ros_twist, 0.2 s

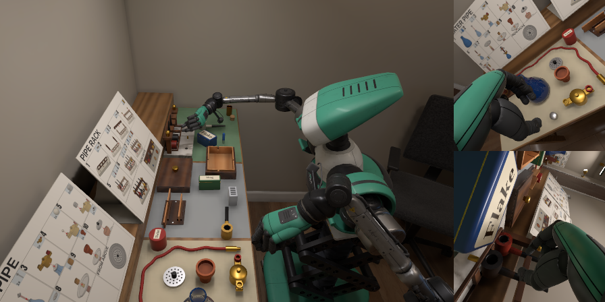R 647 -413 105, 91 14 -38, -13 99 4, 14, tips 15 27 124, 15 67 125, 7 44 69, -10 41 62, -21 39 57. L 373 360 263, 0 0 -100, -100 -1 0, 31, tips 15 -24 124, 23 -70 125, 6 -70 125, -10 -41 66, -21 -39 59. Base. Camera 533 805 867, -6 -80 -59, -100 4 5

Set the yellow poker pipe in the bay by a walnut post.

right_twist: {linear: {x: -0.082, y: 0.196, z: 0.000}, angular: {x: -0.01, y: 0.29, z: 0.53}}
right_gripper: {position: 0.016}
right_thumb: {thumb_x: 0.000, thumb_y: 0.000, thumb_z: 0.000}
right_index: {index_x: 0.000, index_y: 0.000, index_z: 0.000}
right_middle: {middle_x: -0.001, middle_y: 0.000, middle_z: 0.005}
right_ring: {ring_x: 0.000, ring_y: -0.001, ring_z: 0.006}
right_little: {little_x: 0.001, little_y: -0.002, little_z: 0.005}
left_twist: {linear: {x: 0.000, y: 0.000, z: 0.000}, angular: {x: 0.00, y: 0.00, z: 0.00}}
left_gripper: {position: 0.031}
left_thumb: {thumb_x: 0.000, thumb_y: 0.000, thumb_z: 0.000}
left_index: {index_x: 0.000, index_y: 0.000, index_z: 0.000}
left_middle: {middle_x: 0.000, middle_y: 0.000, middle_z: 0.000}
left_ring: {ring_x: 0.000, ring_y: 0.000, ring_z: 0.000}
left_little: {little_x: 0.000, little_y: 0.000, little_z: 0.000}
cmd_vel: {linear: {x: 0.000, y: 0.000}, angular: {z: 0.00}}
